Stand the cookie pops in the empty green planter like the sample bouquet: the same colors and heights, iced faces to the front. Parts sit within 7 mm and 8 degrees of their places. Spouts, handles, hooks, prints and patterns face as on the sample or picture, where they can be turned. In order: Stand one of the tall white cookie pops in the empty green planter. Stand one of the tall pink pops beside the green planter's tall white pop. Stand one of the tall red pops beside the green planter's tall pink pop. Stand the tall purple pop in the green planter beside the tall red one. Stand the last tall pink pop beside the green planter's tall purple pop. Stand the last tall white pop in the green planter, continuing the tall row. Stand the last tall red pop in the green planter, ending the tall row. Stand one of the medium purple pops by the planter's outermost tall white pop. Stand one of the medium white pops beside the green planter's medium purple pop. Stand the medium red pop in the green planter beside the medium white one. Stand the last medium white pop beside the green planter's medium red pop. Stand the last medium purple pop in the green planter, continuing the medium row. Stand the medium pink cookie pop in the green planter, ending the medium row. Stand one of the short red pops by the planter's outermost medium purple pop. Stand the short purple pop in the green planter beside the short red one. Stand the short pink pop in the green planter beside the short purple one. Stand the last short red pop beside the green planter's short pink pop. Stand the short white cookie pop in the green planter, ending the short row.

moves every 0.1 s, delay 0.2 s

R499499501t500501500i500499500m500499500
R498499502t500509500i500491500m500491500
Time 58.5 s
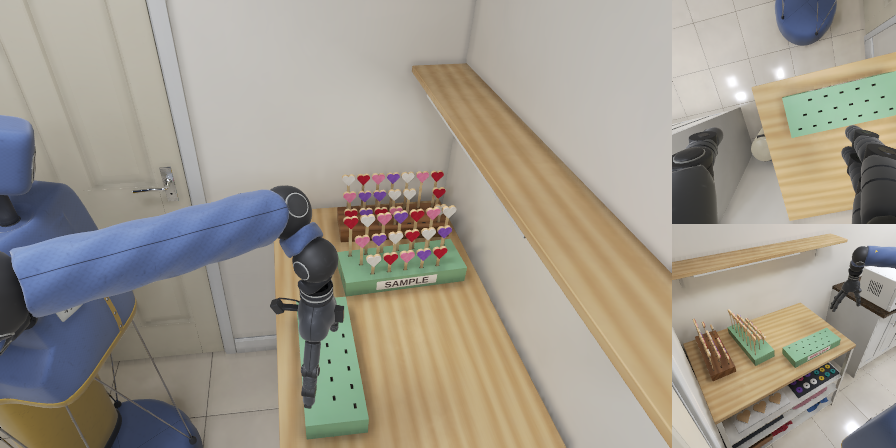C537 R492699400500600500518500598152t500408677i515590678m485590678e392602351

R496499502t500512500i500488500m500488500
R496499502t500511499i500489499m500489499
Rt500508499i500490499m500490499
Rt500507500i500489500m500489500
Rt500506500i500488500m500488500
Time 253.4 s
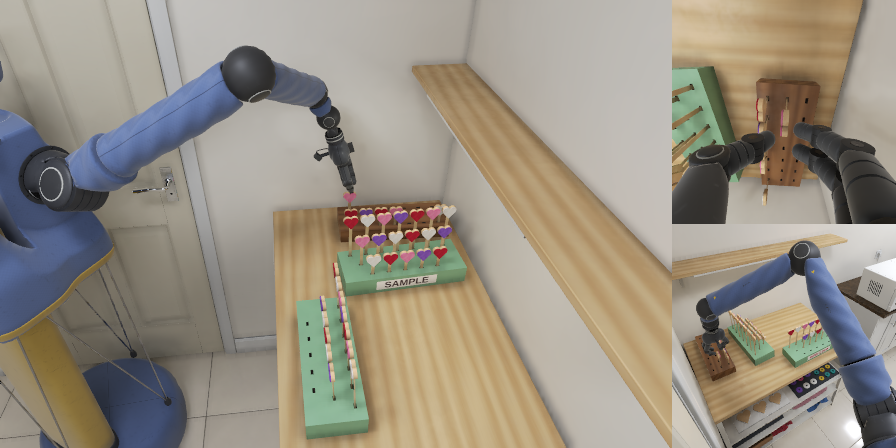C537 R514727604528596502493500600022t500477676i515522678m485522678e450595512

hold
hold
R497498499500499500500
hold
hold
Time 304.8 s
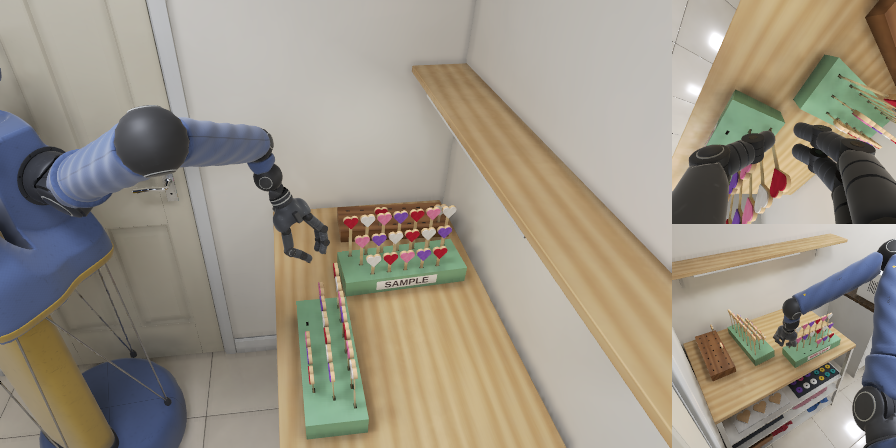C537 R486726516543590489572473564022t500477676i515522678m485522678e423595435

R510499549496484503500e530519528
R510499548496484503500e528517530
R511499542497485502500e524519524
R512500536498487502500e522525518
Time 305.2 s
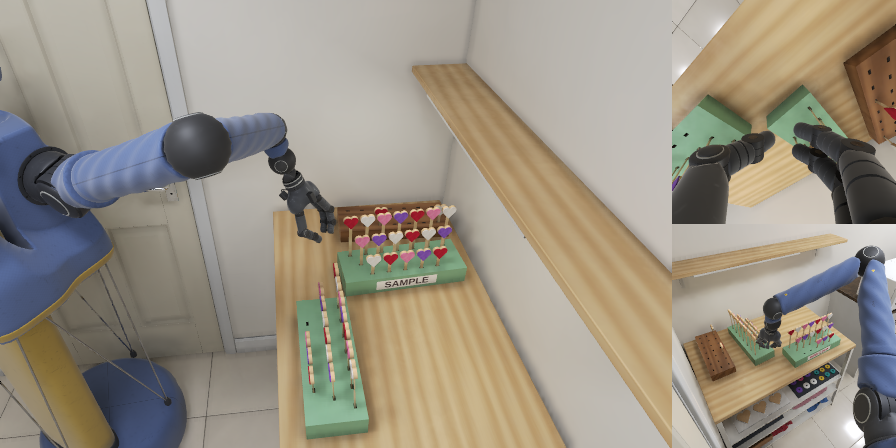C537 R492727539540592494555482582022t500477676i515522678m485522678e437604447

R514501532498488502500
R518501531498488502500
R522502531498489502500
R525503530498489502500
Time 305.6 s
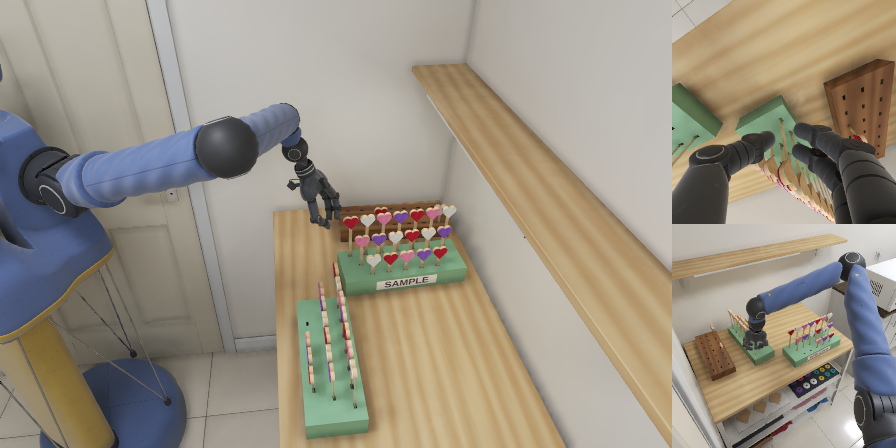C537 R498728556537593497537488592022t500477676i515522678m485522678e447611458

R528504528498488502500e509495532
R531504527498488502500e506487539
R534504528498488501500e502479549
R537505530498489501500e503484553
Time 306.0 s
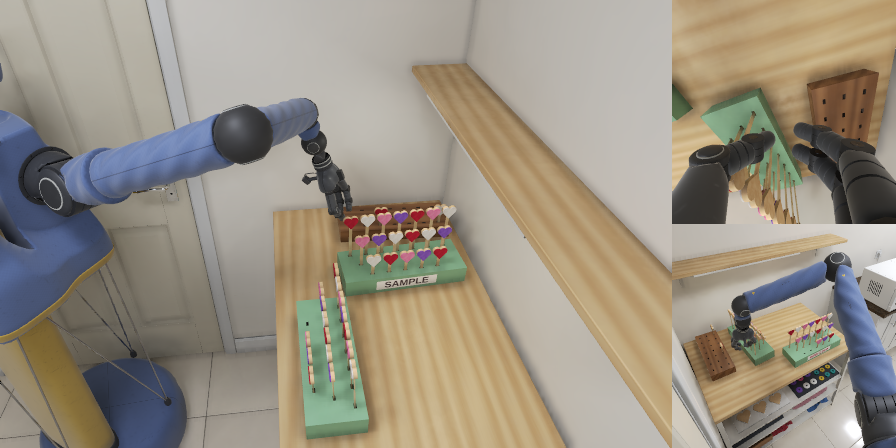C537 R509730569533595499521494598022t500477676i515522678m485522678e452609473

R537505529498490501500e506496548
R536506526499491501500e508506542
R533506522500492501500
R528505519500494501500
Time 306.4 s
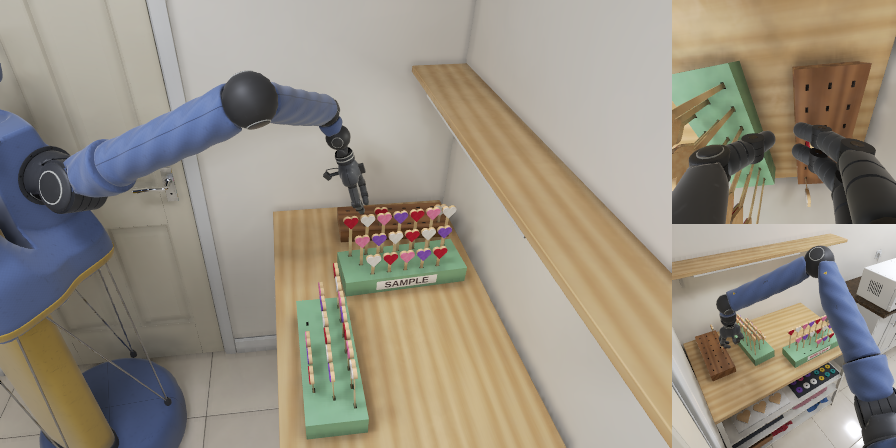C537 R525733582530596499505499600022t500477676i515522678m485522678e453602496

R522504515500495500500
R516503512500497499500
R511502508500498499500
R506502504
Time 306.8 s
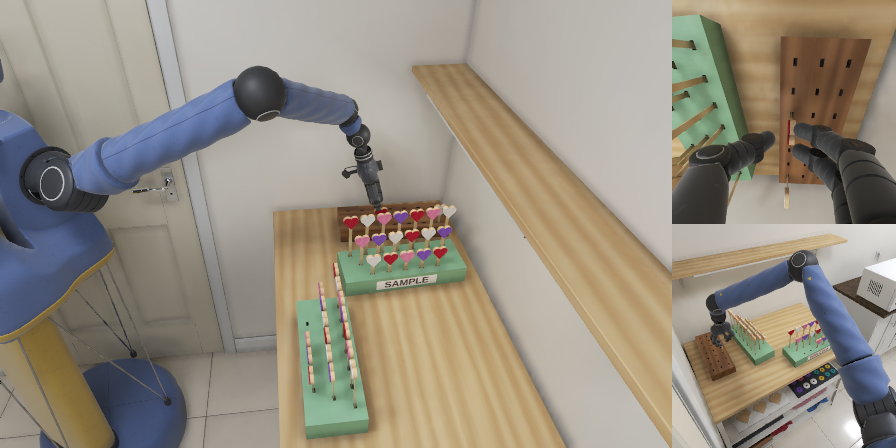C537 R538737592527596501495501600022t500477676i515522678m485522678e455605510

R502501501500499500500
hold
R499498499
hold
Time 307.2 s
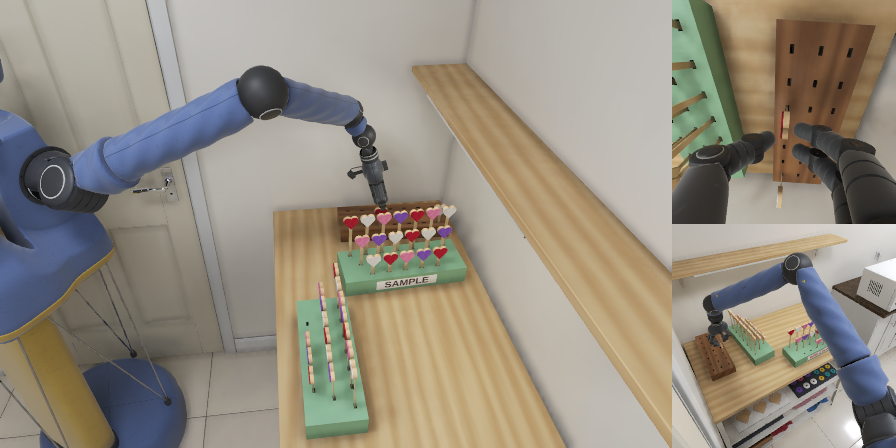C537 R542739594527596501492501600022t500477676i515522678m485522678e456606515

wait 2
R498498499
R498498498
hold
R498497499
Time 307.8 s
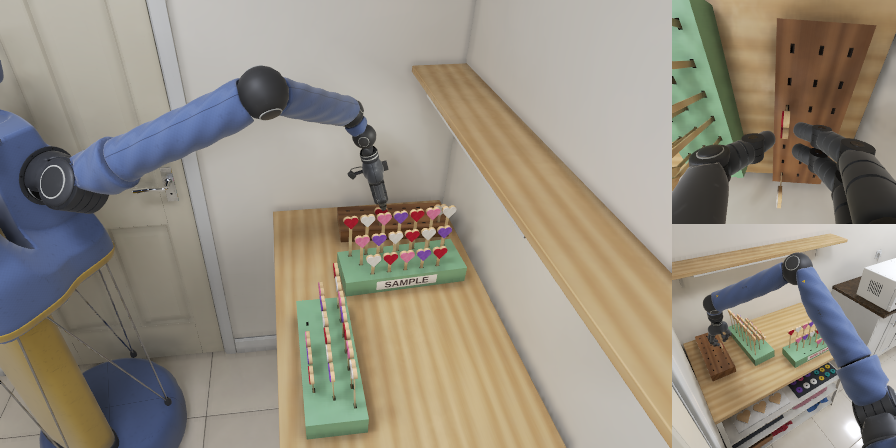C537 R542739594527596501492501600022t500477676i515522678m485522678e456606515

hold
hold
R498503501501500499500
R498509502
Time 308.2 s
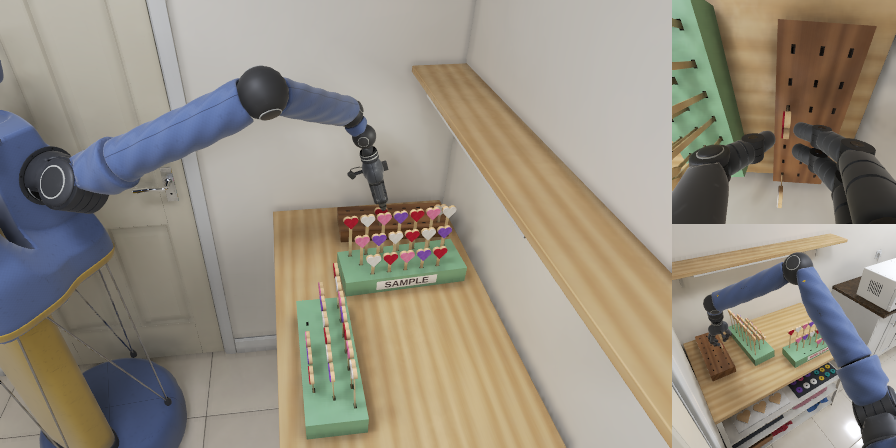C537 R542739594527596501492501600022t500477676i515522678m485522678e456606514

R498515501
R498518500t500504500i500496500m500496500
R498513499t500505500i500495500m500495500
R498506499m500495500
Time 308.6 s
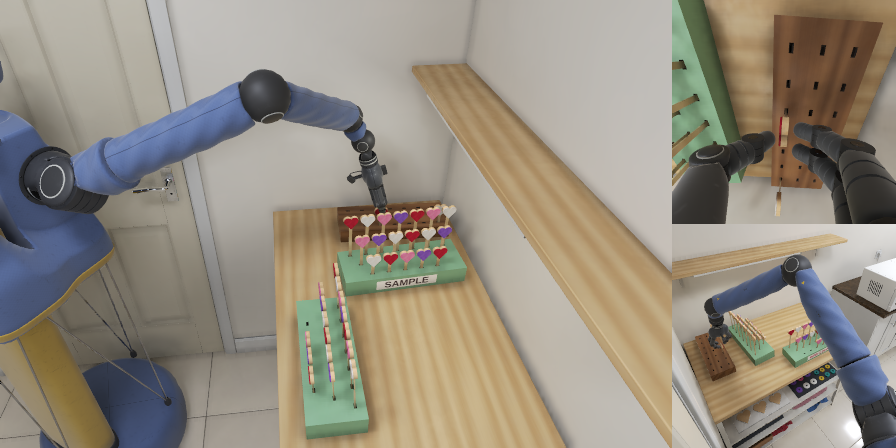C537 R542743595528596502492500600022t500477676i515522678m485522678e457609515

R498500500t500505500i500495500m500495500
R498498501t500505500i500495500m500495500
Ri500495500m500495500
Rt500501499i500499499m500498499
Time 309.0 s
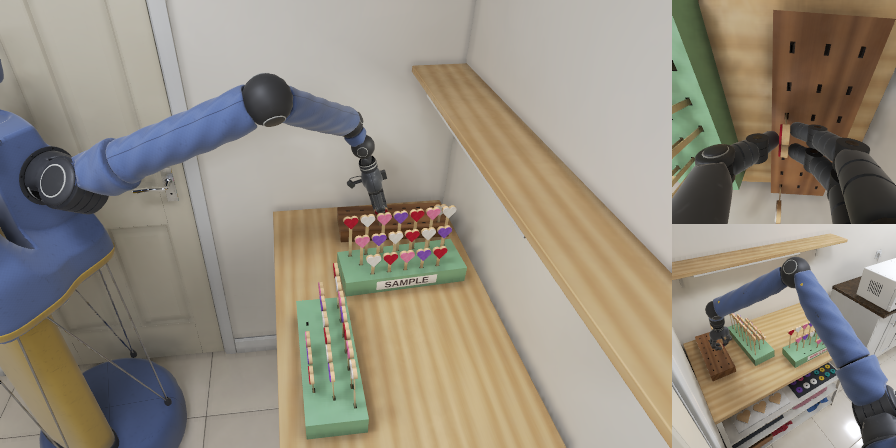C537 R542747594528596502492500600011t500483677i515516678m485516678e458611515

Rt500505498i500497498m500496498
Rt500508496i500495497m500494497
R499497500t500509496i500494497
R498493500i500493498m500494498
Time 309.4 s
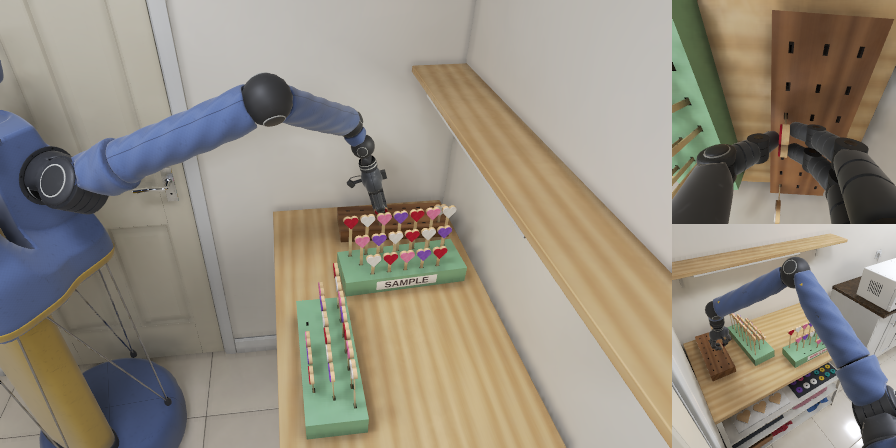C537 R542748595528596502492500600009t500484677i515515678m485514678e458611515

R498489500t500508497
R498484499
R498479499
R499472499
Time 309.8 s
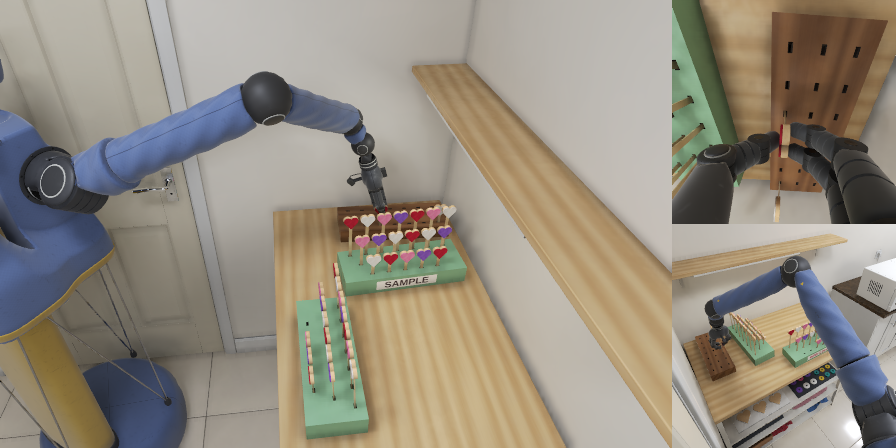C537 R542745595528596502492500600007t500485676i515515678m485514678e458610515

R497469498
R489475492500502500500
R479484483500505499500
R469489474500507499500e496494472
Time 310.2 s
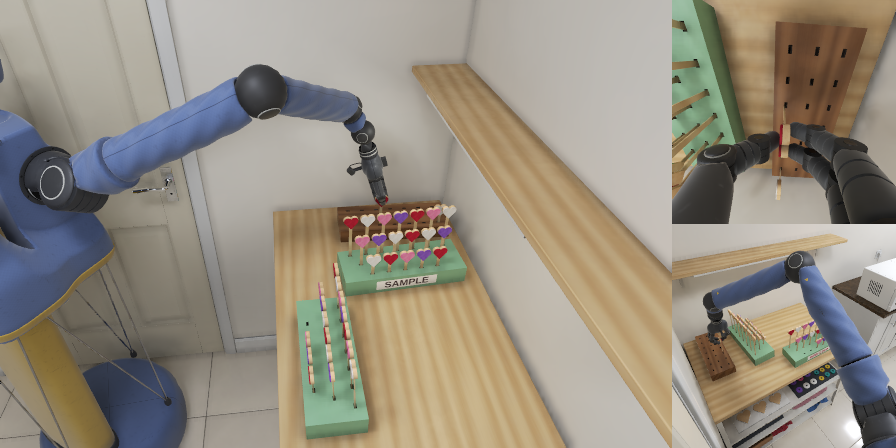C537 R541734594528596502493500600007t500485676i515514678m485514678e455605512

R462491469500509500500e495494466
R458492466500511500500e495497464
R458494465500513500500e495500464
R458495465500514500500e495502465
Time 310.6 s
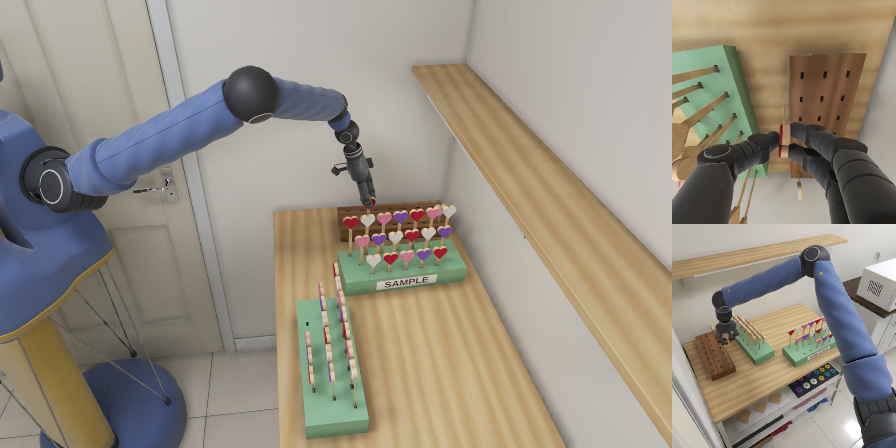C537 R527730583529596500504499600007t500485676i515514678m485514678e452601498

R459495465500515500500e494502467
R459495464500516500500e494503468
R460496463500517500500e493503470
R462496461500518500500e492503471
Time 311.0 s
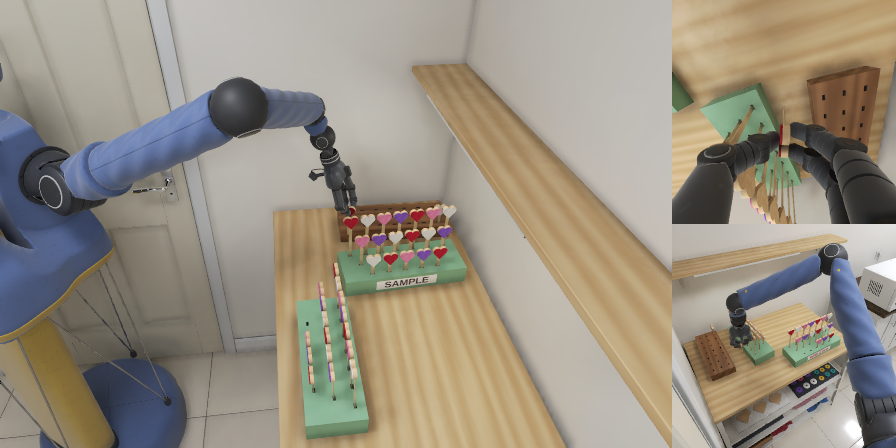C537 R510728567530595495525497597007t500485676i515514678m485514678e449600480

R464497460500519500500e486490477
R468498458500519501500e481479483
R471498457500519501500e483485481
R475498456500519500500e485495475
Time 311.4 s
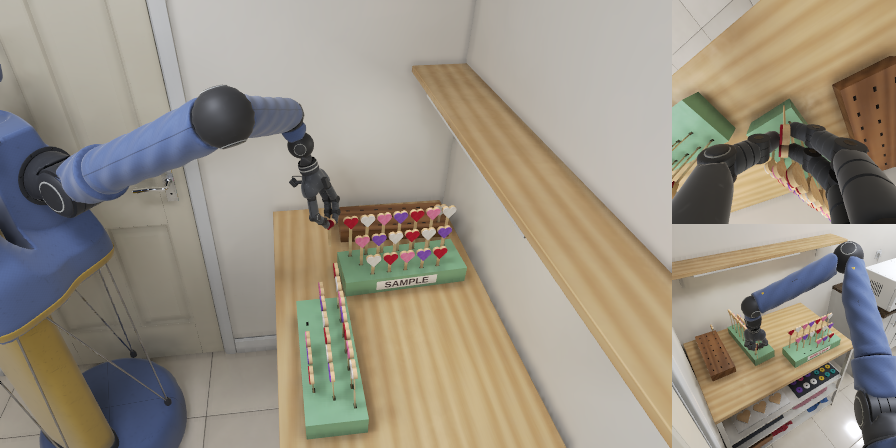C537 R494727550529595489550495587007t500485676i515514678m485514678e443599467

R478499454500519500500e485498473
R479499453500519500500e483496473
R480498452500519500500e480493473
R483498451500519500500e478492473
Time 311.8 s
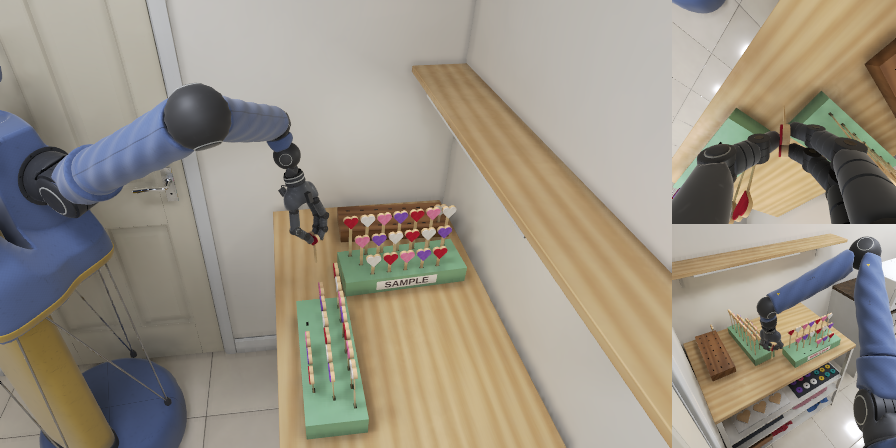C537 R483727530525595483572493569007t500485676i515514678m485514678e435594455

R487497449500519500500e476491472
R492497447500518500500e475492474
R497498446500516499500e475493476
R500498447500515499500e476494477
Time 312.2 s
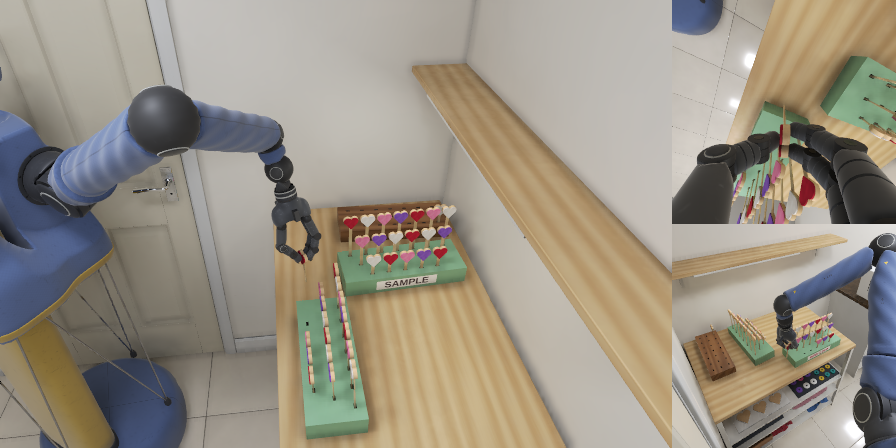C537 R477727508520595478588492546007t500485676i515514678m485514678e424590443

R502498448500514500500e477495479
R503499451500512500500e480496482
R504500455500510499500e483500483
R504501460500508499500e488509480
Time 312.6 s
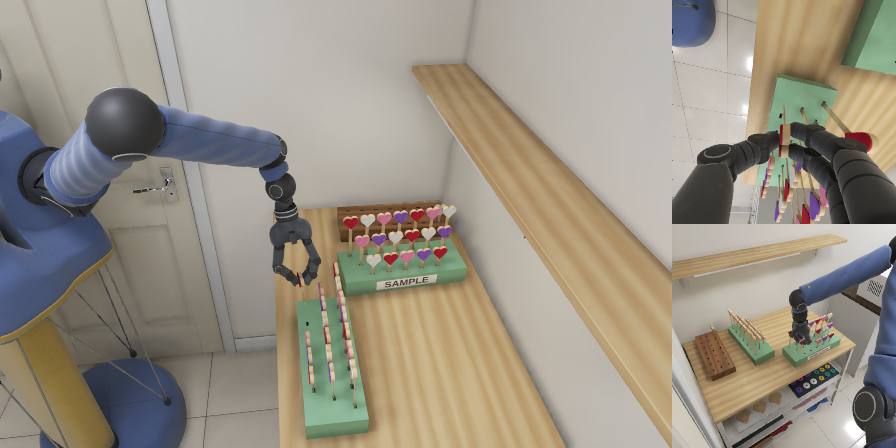C537 R477727487516596475596491528007t500485676i515514678m485514678e412586432

R504503467500506500500e493511483
R503505475500504500500
R502506482499503499500
R501505490499502499500
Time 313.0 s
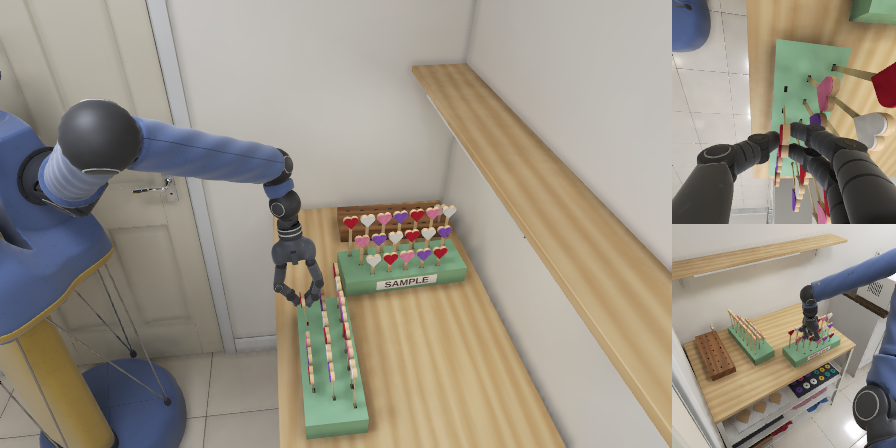C537 R480729468513596475599491514007t500485676i515514678m485514678e405587424

R500504496500502500500
R499502499500501500500
R499500500
hold
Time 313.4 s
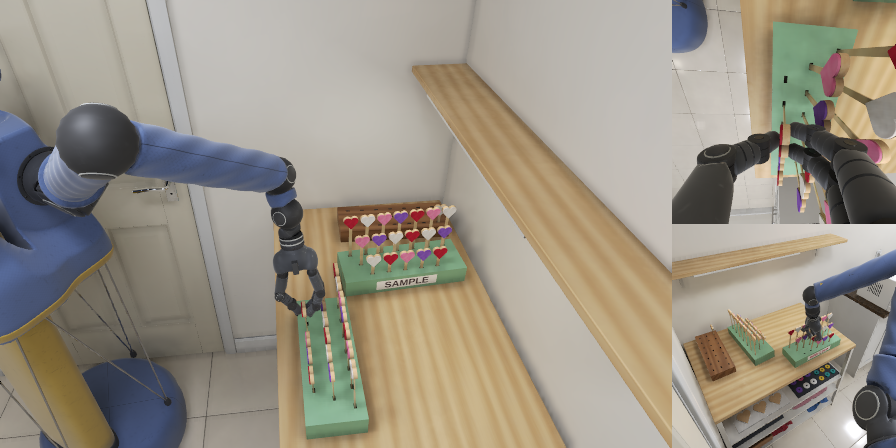C537 R481731464512596474599490511007t500485676i515514678m485514678e404588422

Rm500493497
hold
hold
R499499501
hold
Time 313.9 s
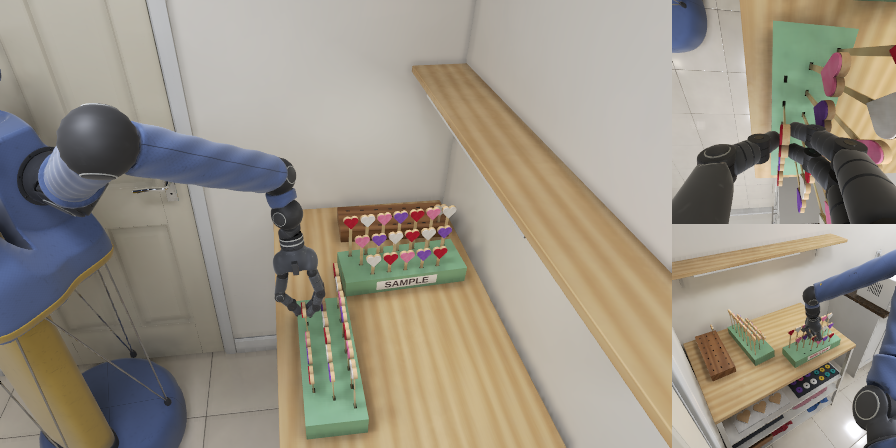C537 R481732464513596474599490511007t500485676i515514678m485514678e404589422

R499499501
hold
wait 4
R499502500
R499507500
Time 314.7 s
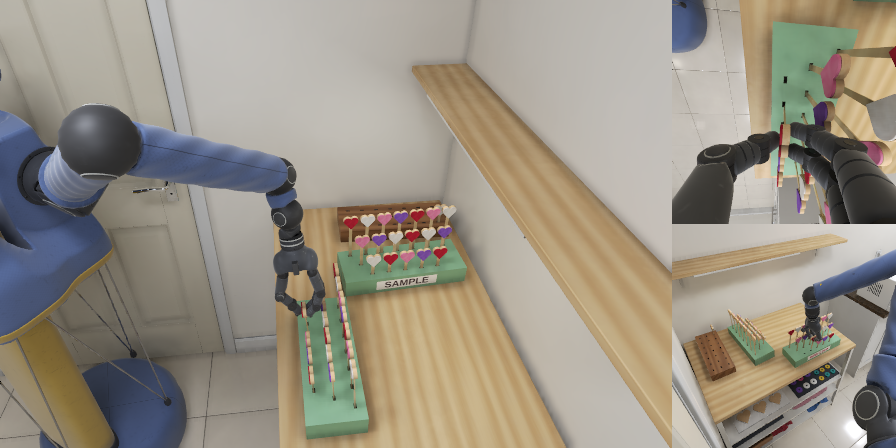C537 R481732464513596474599490511007t500485676i515514678m485514678e404589422

R499508500
R499508501500500499500
R498507500501498494500
R497507500501496489500
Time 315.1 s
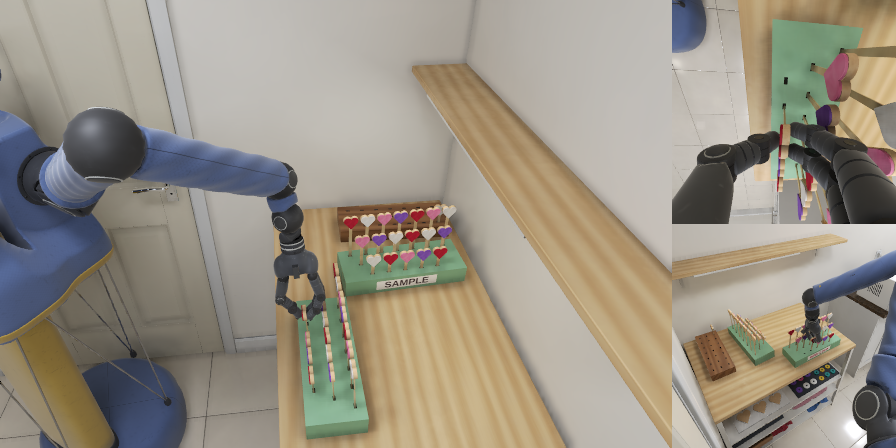C537 R481735464513596474599490511007t500485676i515514678m485514678e406590422

R497507499502495487500
R498509500502495487500
R499510500502495488500
R499511500502496489500
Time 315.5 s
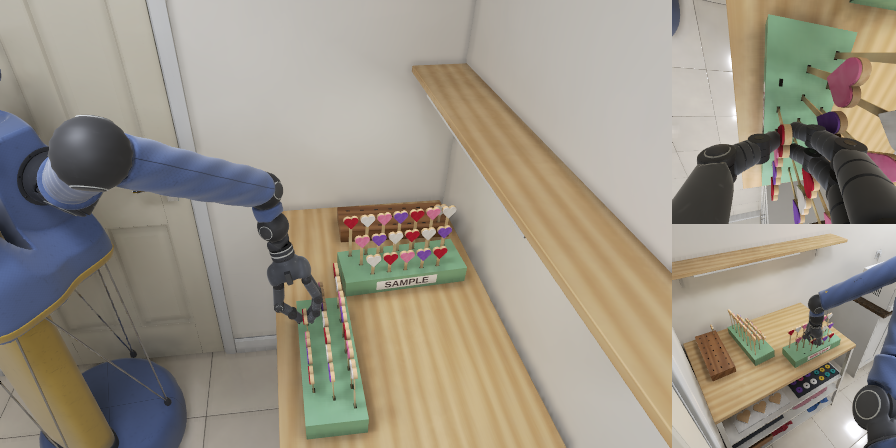C537 R481739463529593477595475517007t500485676i515515678m485515678e402592418

R499511500501497491500t500506498i500492496
R499510500501498492500
R499506501
Rt500505499i500491496m500490496
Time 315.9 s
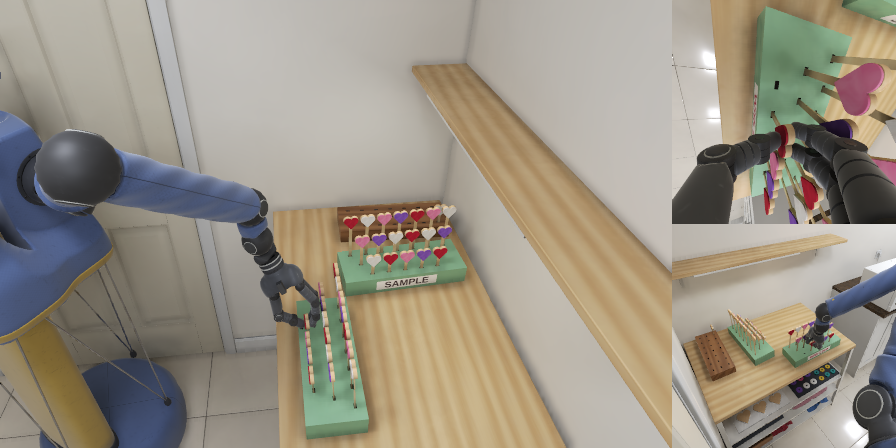C537 R481744463543588480590461521008t500486675i515516679m485516679e399595413

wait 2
Rt500503499i500495498m500495498
R499498500t500501500i500501500m500501500
R499495500t500499500i500502500m500502500
R499490501t500497500i500503500m500502500
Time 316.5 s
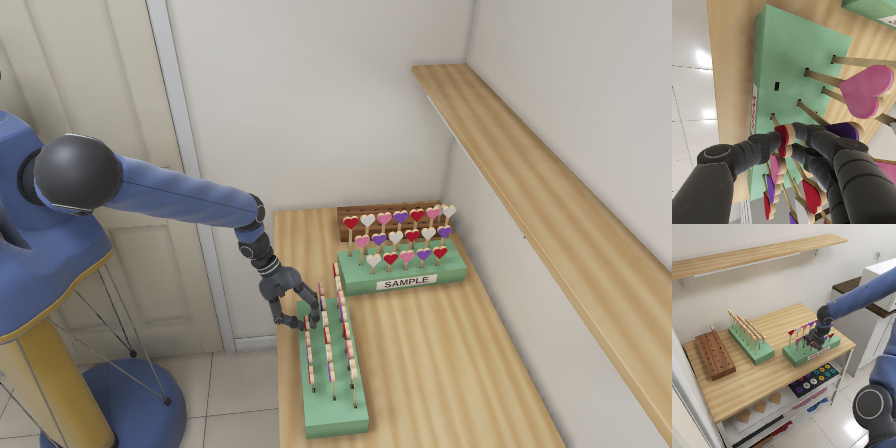C537 R481746463545587481589459522008t500485675i515516678m485517679e398596412

R499481501t500496500i500503500m500503500
R498473502t500500499i500499500m500499500
R495466508499498500500t500497500i500503499m500503499
R494462515498496500500t500496501m500502499
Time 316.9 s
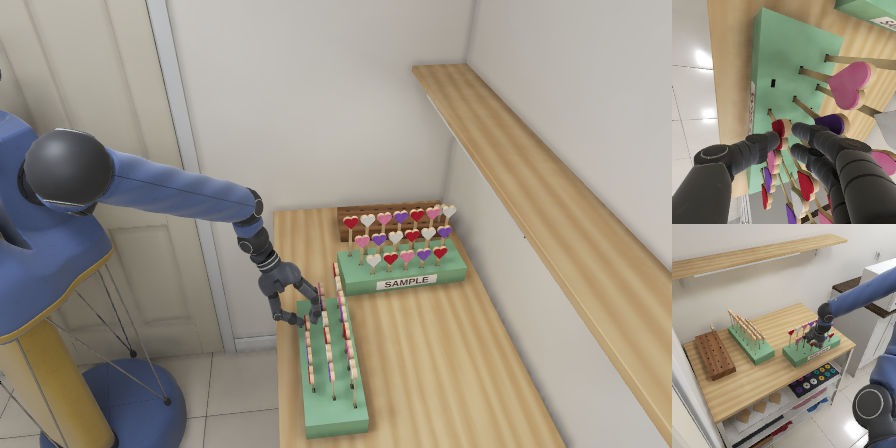C537 R481740463545587481588458521015t500482676i515519679m485520679e395594411

R498463525498495500500t500495501e497489507
R505465534498495500500i500501500e509499507
R515471540498494501500e522502513
R524478542497494501500e532502521
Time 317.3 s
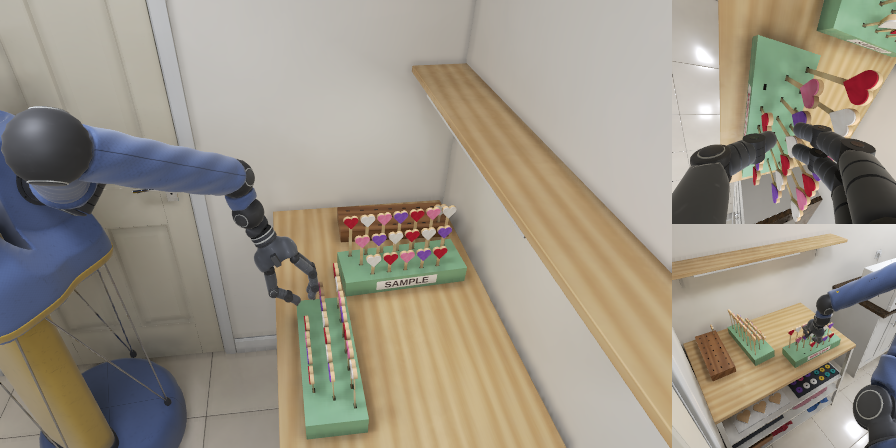C537 R480724472547586482587459528021t500478676i515522678m485522678e390586414

R529484543497493500500e538504525
R530488544497492500500
R531489543496491500500
R531491541496490500500
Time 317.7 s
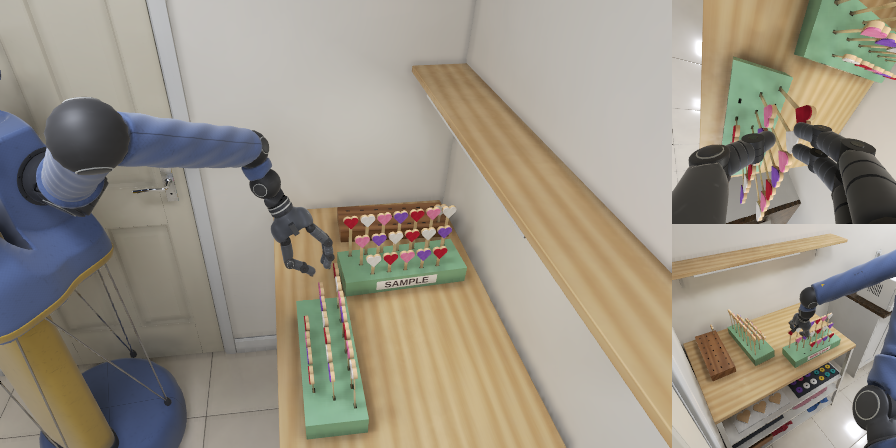C537 R491715490547586483584461538022t500478676i515522678m485522678e401586422

R532491540496489499500
R532491540496488499500
R532492541496487500500e530511527
R532492541495487500500e529510528
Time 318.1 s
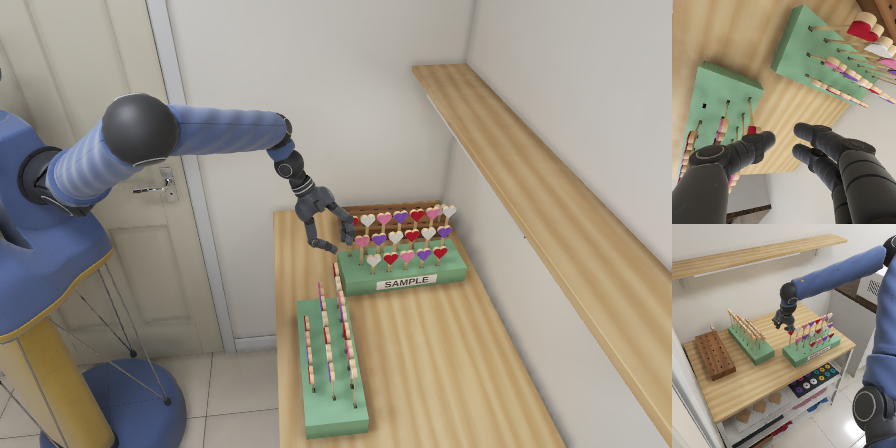C537 R506712508549586485578465553022t500478676i515522678m485522678e417589434

R532491540495487499500e527510528
R532491540495486499500e526510528
R532492540495486499500e524510529
R532494540495485500500e523510530
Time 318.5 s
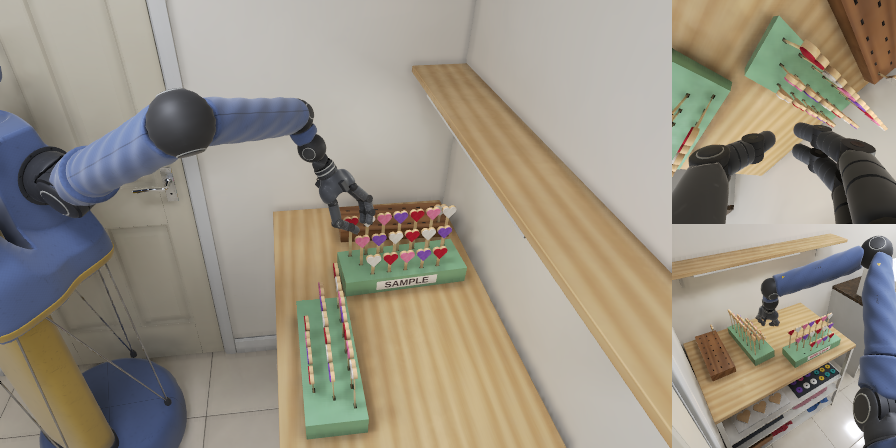C537 R521709527551585487566471570022t500478676i515522678m485522678e429593447

R532497539495485500500e522509532
R532498537496486499500e520507533
R532501536496486499500e519508534
R532503534496486500500e518509535
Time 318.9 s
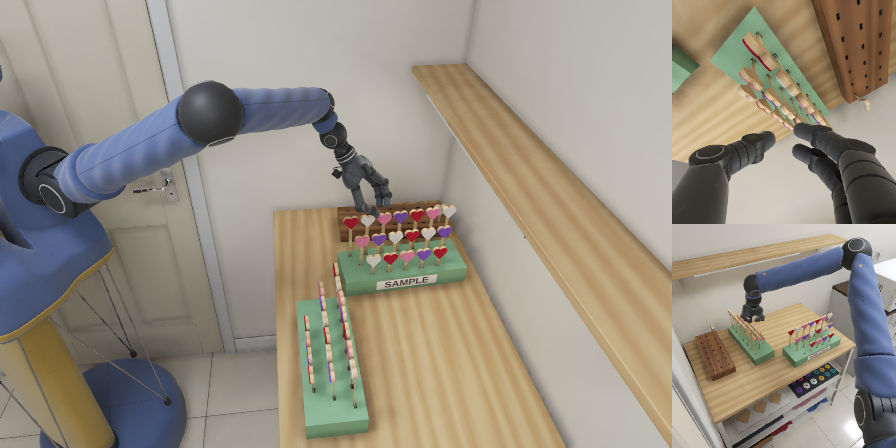C537 R536708545552585491549479584022t500478676i515522678m485522678e439595462

R532506533496487500500e517509537
R532508533496487499500
R532510532496488499500
R532512531497488499500
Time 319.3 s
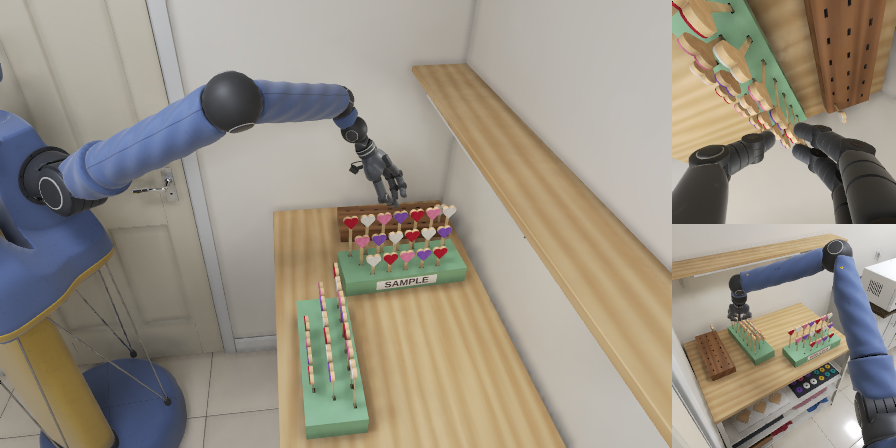C537 R549710558552585495534485593022t500478676i515522678m485522678e446596479

R532514530497488499500
R532515529497489500500e513515545
R532515528497490499500e513519545
R530516527497491499500e515527539
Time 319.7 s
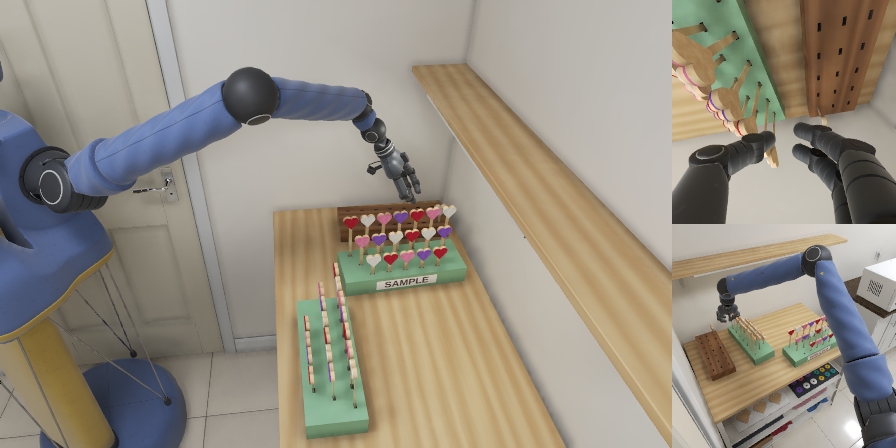C537 R565718574552585499515492598022t500478676i515522678m485522678e452601496

R529517525498492499500e514528539
R529518525498493499500
R529518525498493499500
R526517523499494499500
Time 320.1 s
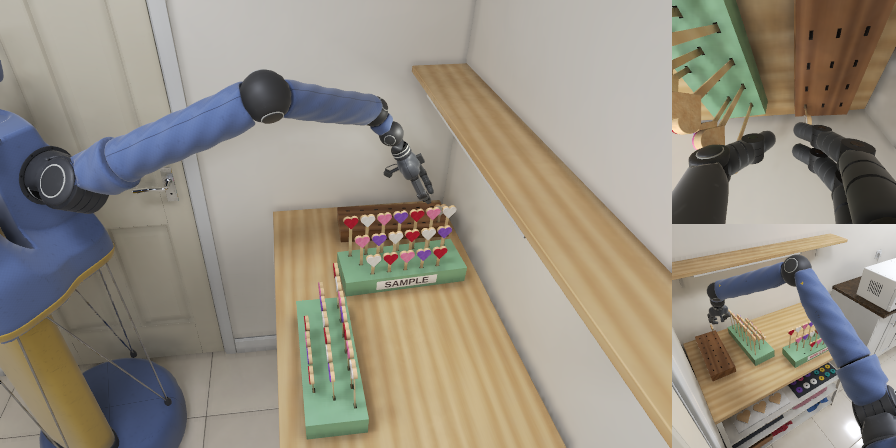C537 R580726586551586501503497600022t500478676i515522678m485522678e457609515

R522515520499495499500
R517513515499496499500
R513510512500497499500
R508506507500498499500
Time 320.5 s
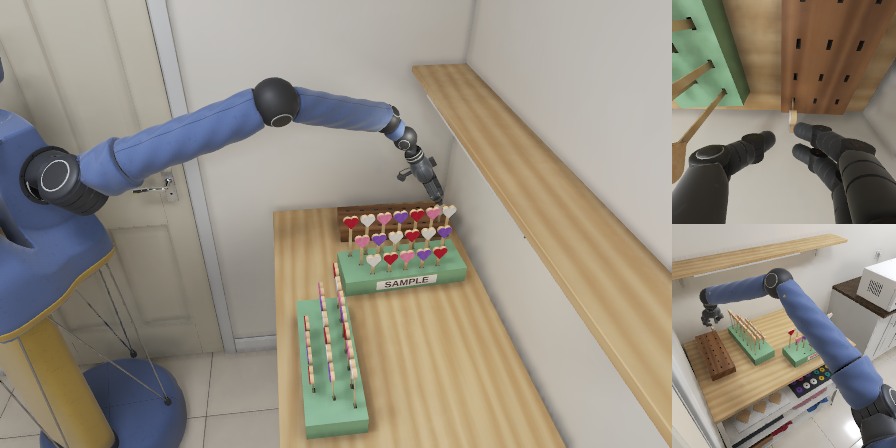C537 R591735596551586502495501600022t500478676i515522678m485522678e460620532

R504504504
hold
R499498500
hold
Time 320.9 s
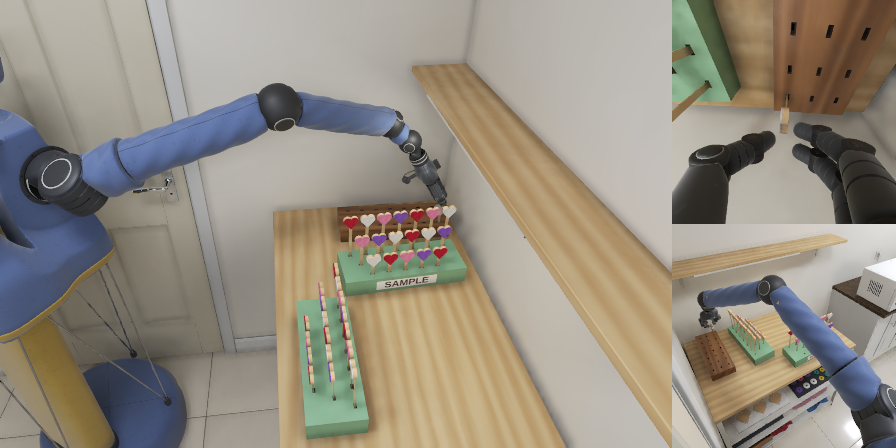C537 R595739599551586503493501600022t500478676i515522678m485522678e461626539

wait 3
R498497499
R498497498
hold
hold
R497503499501499500500
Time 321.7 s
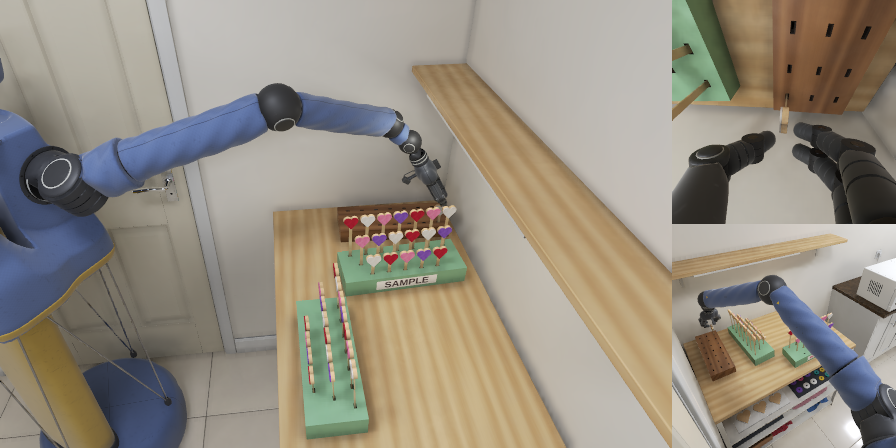C537 R595739599551586503493501600022t500478676i515522678m485522678e461626539

R497509498
R498515498501500499500
R498518499
R497514499
